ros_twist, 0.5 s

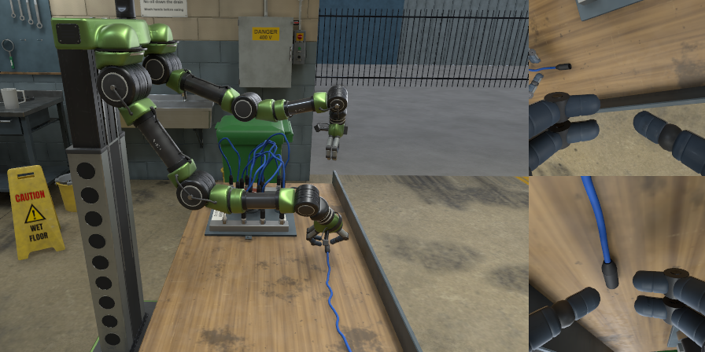R 708 -224 55, 5 45 -89, -99 12 0, 26, tips 0 -22 129, 12 21 130, -12 21 131. L 757 42 261, -9 -25 -96, 32 91 -27, 26, tips 0 22 129, 12 -21 131, -12 -21 130. Base. Camera 500 -1391 750, 0 93 -36, 100 1 1

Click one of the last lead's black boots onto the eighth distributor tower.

right_twist: {linear: {x: -0.001, y: -0.004, z: 0.001}, angular: {x: 0.00, y: 0.00, z: 0.00}}
right_gripper: {position: 0.026}
right_thumb: {thumb_x: 0.000, thumb_y: 0.000, thumb_z: 0.000}
right_index: {index_x: 0.000, index_y: 0.000, index_z: 0.000}
right_middle: {middle_x: 0.000, middle_y: 0.000, middle_z: 0.000}
left_twist: {linear: {x: -0.002, y: -0.004, z: 0.002}, angular: {x: 0.00, y: 0.00, z: 0.00}}
left_gripper: {position: 0.026}
left_thumb: {thumb_x: 0.000, thumb_y: 0.000, thumb_z: 0.000}
left_index: {index_x: 0.000, index_y: 0.000, index_z: 0.000}
left_middle: {middle_x: 0.000, middle_y: 0.000, middle_z: 0.000}
cmd_vel: {linear: {x: 0.014, y: 0.030}, angular: {z: 0.000}}
